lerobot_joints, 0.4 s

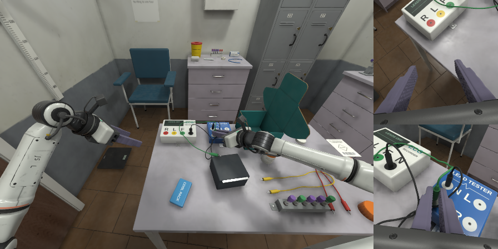R joints 29 62 -50 103 -154 28 43, 603 -301 69, 82 23 -53, 26 -96 0, 12. L joints 45 20 -26 94 -126 91 -18, 579 91 153, 34 -48 -81, -82 -57 0, 70. Torso joints 375. Base. Camera 152 -22 553, 74 -20 -65, -26 -96 0
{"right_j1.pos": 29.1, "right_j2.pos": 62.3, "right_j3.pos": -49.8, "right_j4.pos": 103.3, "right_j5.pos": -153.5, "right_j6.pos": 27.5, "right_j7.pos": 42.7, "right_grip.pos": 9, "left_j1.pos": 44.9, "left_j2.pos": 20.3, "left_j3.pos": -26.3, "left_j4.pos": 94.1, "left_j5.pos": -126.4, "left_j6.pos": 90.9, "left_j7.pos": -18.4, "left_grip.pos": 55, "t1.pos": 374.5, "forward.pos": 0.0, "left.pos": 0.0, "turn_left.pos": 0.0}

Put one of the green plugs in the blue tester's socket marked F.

{"right_j1.pos": 29.8, "right_j2.pos": 60.5, "right_j3.pos": -51.5, "right_j4.pos": 100.5, "right_j5.pos": -152.1, "right_j6.pos": 28.1, "right_j7.pos": 40.8, "right_grip.pos": 0, "left_j1.pos": 45.2, "left_j2.pos": 20.1, "left_j3.pos": -26.4, "left_j4.pos": 93.5, "left_j5.pos": -126.5, "left_j6.pos": 90.8, "left_j7.pos": -18.6, "left_grip.pos": 55, "t1.pos": 374.3, "forward.pos": 0.1, "left.pos": -0.1, "turn_left.pos": 0.0}
